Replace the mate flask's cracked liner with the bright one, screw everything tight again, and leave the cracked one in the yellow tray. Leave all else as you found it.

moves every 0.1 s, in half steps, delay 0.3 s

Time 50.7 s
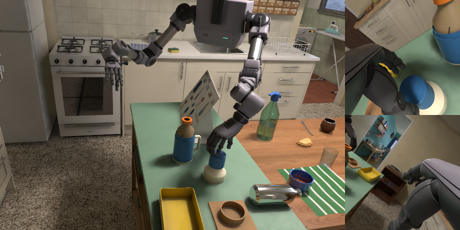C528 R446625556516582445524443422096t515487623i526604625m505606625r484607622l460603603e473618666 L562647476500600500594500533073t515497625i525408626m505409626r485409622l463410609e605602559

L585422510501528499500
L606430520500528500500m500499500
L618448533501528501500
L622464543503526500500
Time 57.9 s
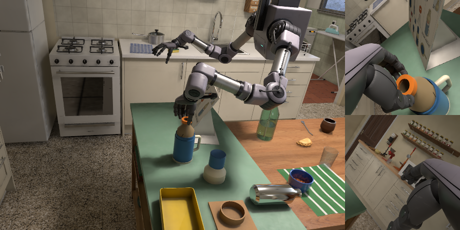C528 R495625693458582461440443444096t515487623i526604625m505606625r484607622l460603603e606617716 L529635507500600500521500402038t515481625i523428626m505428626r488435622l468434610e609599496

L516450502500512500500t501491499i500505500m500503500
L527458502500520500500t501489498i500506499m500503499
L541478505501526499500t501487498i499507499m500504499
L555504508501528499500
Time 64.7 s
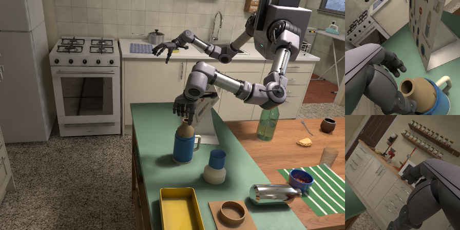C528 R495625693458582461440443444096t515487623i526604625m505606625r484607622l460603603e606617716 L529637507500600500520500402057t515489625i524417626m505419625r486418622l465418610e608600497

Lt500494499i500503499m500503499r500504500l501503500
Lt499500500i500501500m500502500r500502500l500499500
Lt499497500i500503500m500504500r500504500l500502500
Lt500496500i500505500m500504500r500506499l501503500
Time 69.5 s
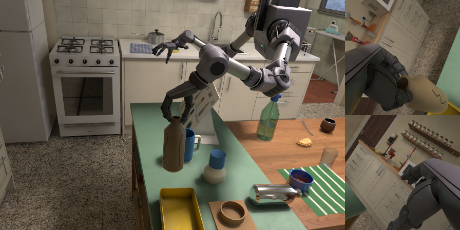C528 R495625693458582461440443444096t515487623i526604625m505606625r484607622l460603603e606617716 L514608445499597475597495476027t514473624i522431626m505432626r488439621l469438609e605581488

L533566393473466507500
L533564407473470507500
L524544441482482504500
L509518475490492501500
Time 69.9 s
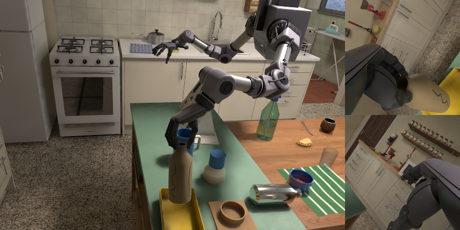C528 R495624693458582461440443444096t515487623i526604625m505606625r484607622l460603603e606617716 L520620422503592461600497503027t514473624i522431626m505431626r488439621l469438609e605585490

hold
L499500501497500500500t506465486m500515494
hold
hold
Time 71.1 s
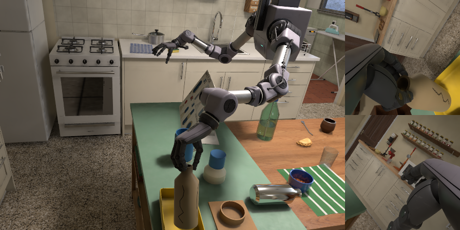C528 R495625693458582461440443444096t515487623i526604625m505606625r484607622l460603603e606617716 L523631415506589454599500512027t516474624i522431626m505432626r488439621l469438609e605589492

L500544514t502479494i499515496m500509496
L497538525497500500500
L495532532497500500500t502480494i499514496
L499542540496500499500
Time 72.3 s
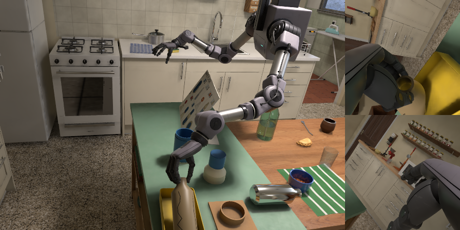C528 R495625693458582461440443444096t515487623i526604625m505606625r484607622l460603603e606618716 L521657431507585447599500513028t516475624i522432625m505433624r488439621l469438609e609606502

L501542510497500500500
L500538506497500500500
L499534504497500500500
L499534504t501479494i499513496
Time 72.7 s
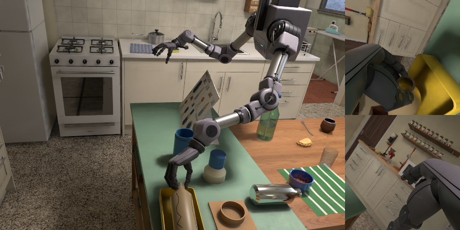C528 R495625693458582461440443444096t515487623i526604625m505606625r484607622l460603603e606618716 L521667434507583445599500513028t516476624i522432625m505433624r488439621l469438609e607610507

L501534504500500500500
L501534504499500499500
L503526503
L501514501
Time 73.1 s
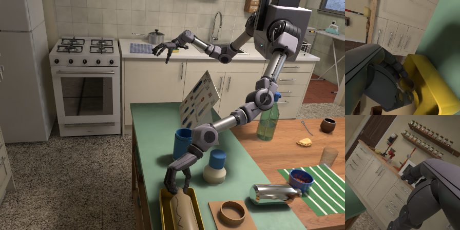C528 R495624693458582461440443444096t515487623i526604625m505606625r484607622l460603603e606618716 L520673435507582443599500512028t515476624i522432625m505433624r488438621l469438609e603611511

hold
hold
hold
Lt501489498i500507498m500503499r500501500
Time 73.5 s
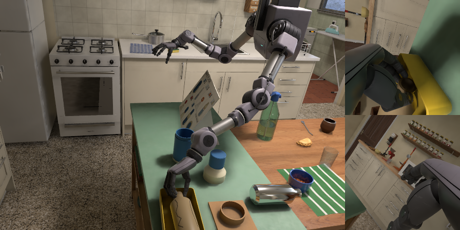C528 R495625693458582461440443444096t515487623i526604625m505606625r484607622l460603603e606618716 L520677435507581442599500512028t514476624i522432625m505434625r488437621l469438609e601611513

L500502500t501500500i500499500m500501500r500501500
Lt500501500m500499500r500499500l500499500
Li500499500
Lt500500499i500499500m500498500r500498500l500498500
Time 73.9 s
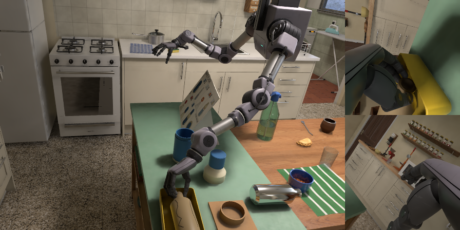C528 R495625693458582461440443444096t515487623i526604625m505606625r484607622l460603603e606617716 L521677435507581442599499512030t514477625i522431625m505433625r488437621l469438609e600611513

Li500499500r500498500l500498500
Lt500504500i500495500m500495500r499494500l499495500
Lt501507500i501493500m500492500r499489500l498490500
Lt501507500i501492500m500491500r499488500l497488500
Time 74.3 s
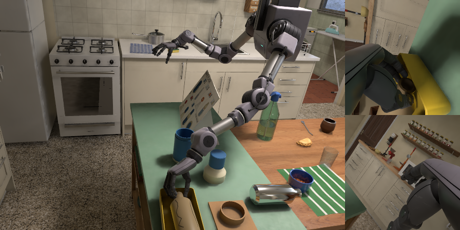C528 R495625693458582461440443444096t515487623i526604625m505606625r484607622l460603603e606617716 L521677435508582443599499512033t514479624i523430626m505431625r488436621l468436609e600611513

Lm500493500r499490500l498489500
Ll499493500
hold
hold
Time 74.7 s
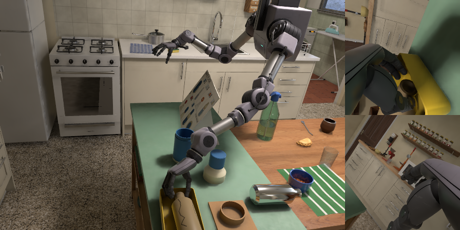C528 R495625693458582461440443444096t515487623i526604625m505606625r484607622l460603603e606617716 L521677435508582443599499512049t515485624i523421626m505422625r487423621l466424609e600611513

hold
L498472510
L498444521
L500432525
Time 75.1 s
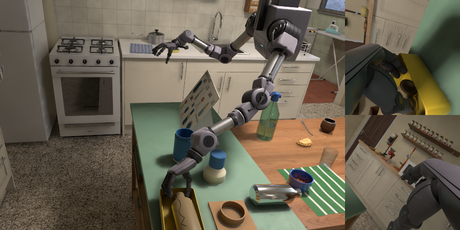C528 R495625693458582461440443444096t515487623i526604625m505606625r484607622l460603603e606617716 L521677435508582443599499512051t515486624i523421625m505420625r486421621l465421609e600611513

L498438521
L497444517
L498448510
L500454503
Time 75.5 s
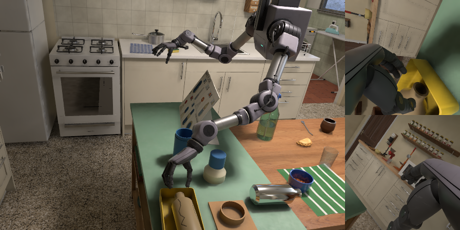C528 R495625693458582461440443444096t515487623i526604625m505606625r484607622l460603603e606617716 L520665439507582443599500512051t515486624i523421625m505420625r486421621l465421609e610612508

L500458500
L499472499
hold
hold
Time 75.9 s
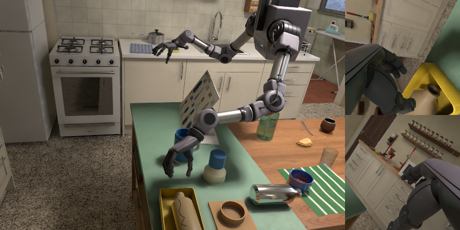C528 R495625693458582461440443444096t515487623i526604625m505606625r484607622l460603603e606617716 L520655441507582443599499512051t515486624i523421625m505420625r486421621l465421609e614610504

hold
B500500503
B498500513
B495500527
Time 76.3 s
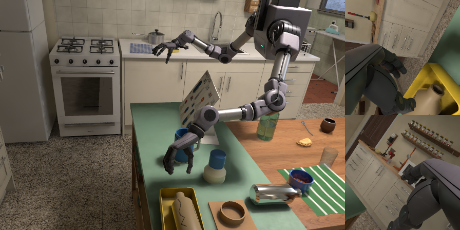C528 R495625693458582461440443444096t515487623i526604625m505606625r484607622l460603603e606617716 L520654441508582443599499512051t515486624i523421625m505420625r486421621l465421609e614609504

B493500541
B491500552
L500500500 B489500564
B488501570
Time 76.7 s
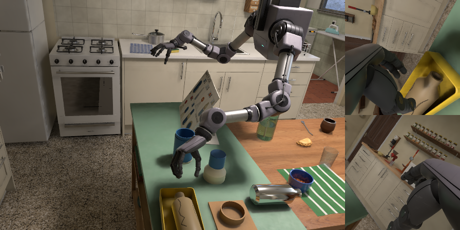C528 R492625682461582458444443440096t515487623i526604625m505606625r484607622l460603603e601617713 L533654433511582444598499519051t515486624i523421625m505420625r486421621l465420609e623609502

B487501577
B486500580
B486500580
B487500577
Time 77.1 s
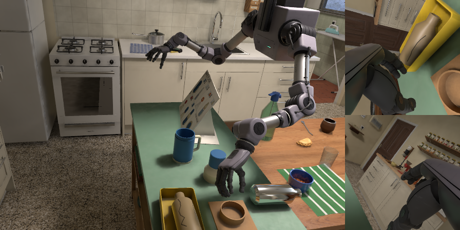C528 R487625651470582451457443430096t515487623i526604625m505606625r484607622l460603603e588617702 L576654414522582447593499538051t515486624i523421625m505420625r486421621l465420609e651609499

B488500569
B490500559
B491500550
B494500538
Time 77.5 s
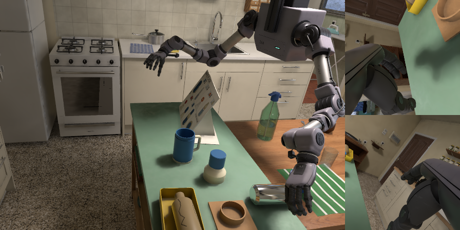C528 R489625615481582446473443423096t515487623i526604625m505606625r484607622l460603603e577618687 L628654403533582453582500557051t515486624i523421625m505420625r486421621l465420609e682609502

B496500523
B498500510
hold
hold
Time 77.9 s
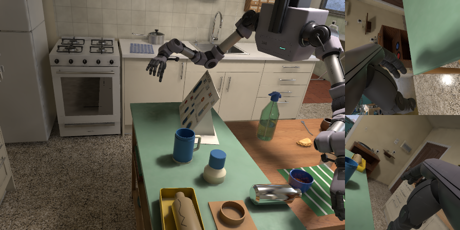C528 R494625597487582444482443420096t515487623i526604625m505606625r484607622l460603603e572618679 L656654402538582457575500566051t515486624i523421625m505420625r486421621l465420609e698609507

hold
hold
hold
L501504527507486519500t500502501i500498500m500498501r500498501l499498500
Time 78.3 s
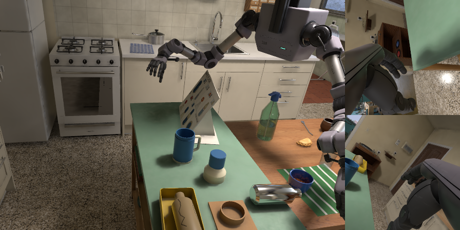C528 R494624597487582444482443420096t515487623i526604625m505606625r484607622l460603603e572617679 L656654403538582457575499566051t515486624i523421625m505420625r486421621l465420609e698609507

L502508554515472538500t500505501i501494500m500494501r499494501l499495500
L503512567519466548500t500506500i501493500m500494500r499493500l499493500
L499514565517464550500
L495512561517464550500i500498500r500498500
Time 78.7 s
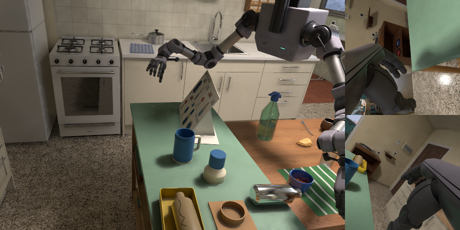C528 R493624596488582444482443420096t515487623i526604625m505606625r484607622l460603603e572617679 L656655408531588464568505573055t515488625i524419626m505418626r486418622l465418609e704609509

L495512558519466548500t500501500m500499500
L493512556519466548500
L490514556518466547500
L488516559518466547500
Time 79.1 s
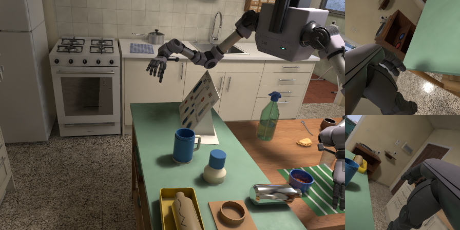C528 R494624597488582444482443420096t515487623i526604625m505606625r484607622l460603603e572617679 L654658421505598480544515588064t515493624i524414626m505414625r486413622l464413609e719605512

L488516559519468546500
L486516563518468547500
L485518568518466547500
L482522576519466548500
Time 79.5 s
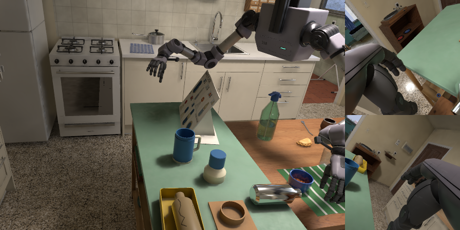C528 R494624597488582444482443420096t515487623i526604625m505606625r484607622l460603603e572617679 L651661434476597490516514598064t515493624i524414626m505414625r486413622l464413609e728602516

L482520576516468546500
L488512551512478530500
L494504520
hold
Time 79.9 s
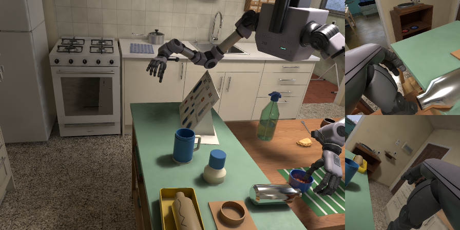C528 R494624596488582444482443420096t515487623i526604625m505606625r484607622l460603603e572617679 L646664449448585492490503599064t515493624i524414626m505414625r486413622l464413609e733606525

hold
L490506493500502500500t500498500i500501500m500502500r500501500l500502500
L479514487t500494500i500505500m500505500r500505500l501505500
L473526487l501505500
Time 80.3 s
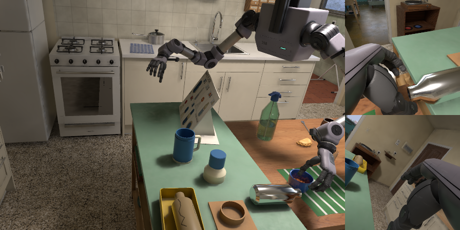C528 R494625596488582444482443420096t515487623i526604625m505606625r484607622l460603603e572617679 L645664451443582492486500599064t515493624i524414626m505414625r486413622l464413609e734607527

L476538492t500495500i500505500m500505500r500505500l501504500
L480546497t500498500i500501500m500501500r500503500
L480546497t500494500i500503500m500502500
L482540498t500501500i500501500m500501500l500501500
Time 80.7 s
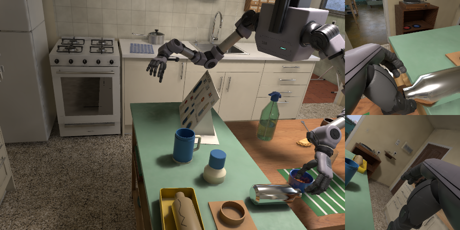C528 R494624596487582444482443420096t515487623i526604625m505606625r484607622l460603603e572618679 L641669449443582493487500599054t515487624i524419626m505419625r486418622l465419609e726615530

L484532498t500497500i500503500m500502500
L492518500t500502500i500501500m500501500
hold
L500500500t500501500i500499500
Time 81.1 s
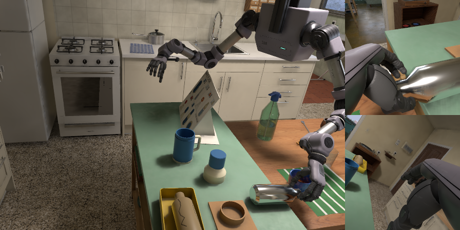C528 R494624596487582444482443420096t515487623i526604625m505606625r484607622l460603603e572618679 L637678449443582493487500599050t515485624i523421626m505421625r486420622l465420609e718622534

Lt500498500i500502500m500502500r500502500l500502500
Lt500495500i500505500m500505500r500505500l501505500
Lm500505500r500505500
L500500500500502500500t500496500i500500499m500505500r500505500l501505500
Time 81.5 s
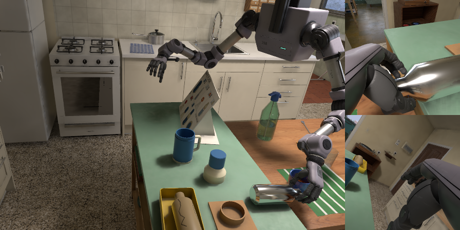C528 R494625596488582444482443420096t515487623i526604625m505606625r484607622l460603603e572618679 L637679449443582492486500599049t515485624i523421626m505421625r486420622l465420609e717622535

Lt500496500i500498500m500505500r500506500l501505500
Lt500496500m500505500r501506500l501505500
Lt500496500m500505500r501506500l501505500
Lt500501500m500502500r501506500l501505500
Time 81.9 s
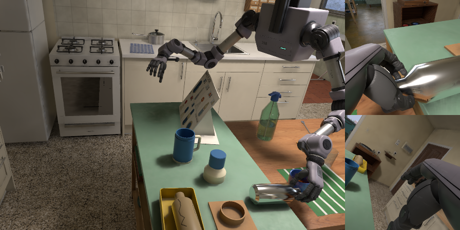C528 R494625596488582444482443420096t515487623i526604625m505606625r484607622l460603603e572617679 L637679449443582493487500599040t515480624i523423625m505428625r487427622l466427609e717622535

Lt500496499i500503499r500501500l500501500
Lt501494499i500504500m500501499
Lt501492499
Li500503500m500502499
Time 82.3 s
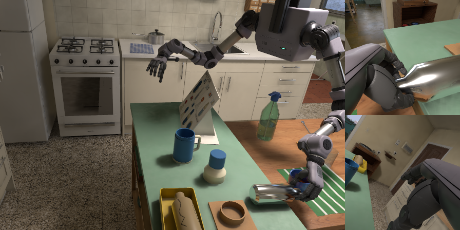C528 R494625596488582444482443420096t515487623i526604625m505606625r484607622l460603603e572617679 L637679449443582493487500599038t515479624i523423625m505430626r487433622l468432609e717622534

Lt501492499i500505499m500504499r500501500l500501500
Lm500505499l500502500
Li500505499
Lt501491498r500501500
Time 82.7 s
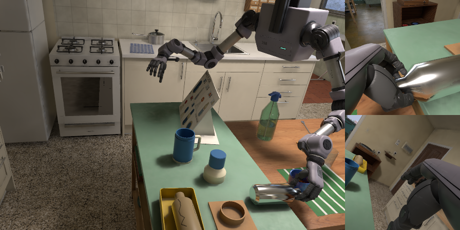C528 R494625596488582444482443420096t515487623i526604625m505606625r484607622l460603603e572617679 L637679449443582493487500599035t515477624i523424625m505430625r487432622l467431609e717622534

hold
hold
L497476500500500494500
L494452500502500490500i500505500
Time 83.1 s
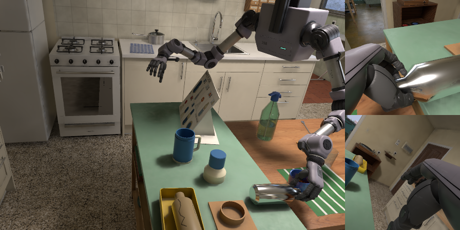C528 R494625596488582444482443420096t515487623i526604625m505606625r484607622l460603603e572617679 L637679449443582493487500599034t515477624i523425625m505431625r487433622l468433609e717622534

L494434497502500484500t501490498
L499432499502500482500t501489498i500505500m500505499
L499426499503500480500i500505499m500506498r500501499l500501500
L497426500503500477500t501489498m500507498
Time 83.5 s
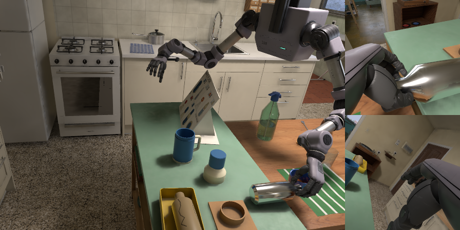C528 R494625596488582444482443420096t515487623i526604625m505606625r484607622l460603603e572617679 L636671449448585493487500599033t515476624i523426625m505431626r487433622l468433609e719620531

L489430497502500479500r500502500l500501500
L480442497503500480500
L468448495503500483500
L455454494503500483500
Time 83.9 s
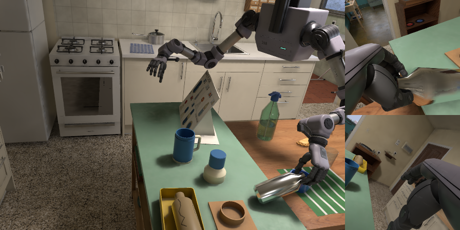C528 R494625596488582444482443420096t515487623i526604625m505606625r484607622l460603603e572617679 L636656448462592494487500599030t515475624i523429625m505430626r488434621l468434609e719615524

L442462492503500483500
L432468490503502483500t500490498m500509497
L429474490502502484500
L428478492500500483500
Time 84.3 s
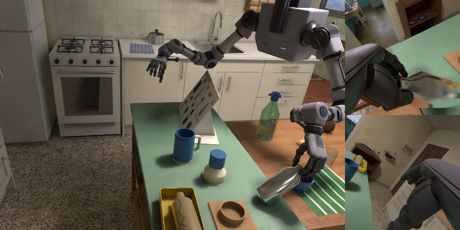C528 R494625596487582444482443420096t515487623i526604625m505606625r484607622l460603603e572618679 L628647447473596497486500599030t516475624i523430625m505430626r488436622l468434609e702621522

L429484493502500484500
L435490493502500484500
L445494492502500487500
L451496492500500492500
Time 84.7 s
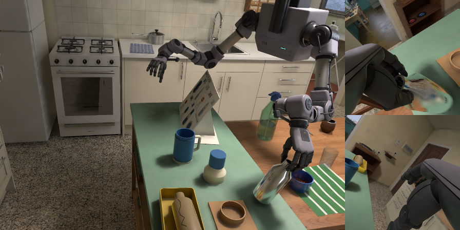C528 R494624597487582444482443420096t515487623i526604625m505606625r484607622l460603603e572618679 L614643446484599498487500599029t516475624i523430625m505431626r488436622l468434609e675624524

L455498494500500492500
L459500495500500492500
L473500498t499490497i501500500
hold
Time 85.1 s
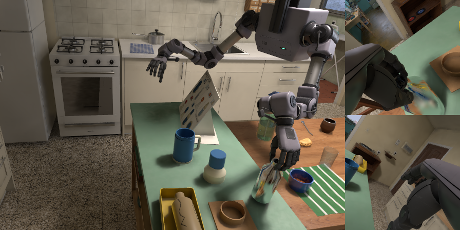C528 R494625596487582444482443420096t515487623i526604625m505606625r484607622l460603603e572618679 L604642444492600499487500599029t515475624i523430625m505431626r488436622l468434609e658620525

hold
Lt500491498i500502500m500508498
L499494499499500499500t500487497i500504499m500509497
L499474499500500497500t502475492i499510497m500512495
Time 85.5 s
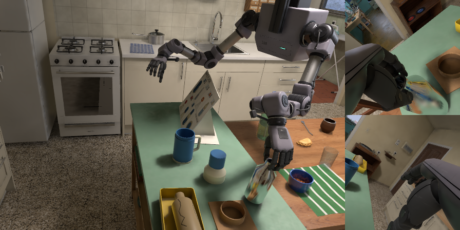C528 R494625597488582444482443420096t515487623i526604625m505606625r484607622l460603603e572618679 L600642444495600500487500599029t515475624i523430625m505430626r488436622l468434609e654619525

L499452499502500493500t504464486i499516496m500516494
L497434497502504493500t504464485
L492428500500512494500i499515496m500518494l500501500
L481420507500530497500i499516495m500519493r500501500
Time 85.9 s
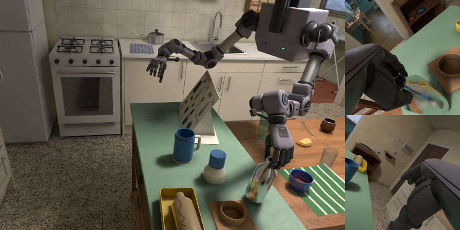C528 R494625597488582444482443420096t515487623i526604625m505606625r484607622l460603603e572617679 L600638444497600500487500599027t514473624i522432624m505430626r488436622l468434609e652617524

L470416512500548497500l500501500
L454412519501560499500t505466486m500520492
L440418527500562500500
L424426537500562500500
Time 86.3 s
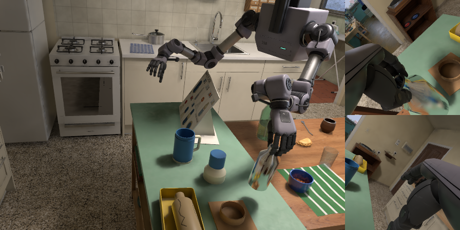C528 R494625597488582444482443420096t515487623i526604625m505606625r484607622l460603603e572617679 L597622445500600500506500600026t514472624i522432625m505429626r488436622l468435609e649613521

L414436544500562500500
L407446548501562501500
L401454553501562501500
L393462562501562501500
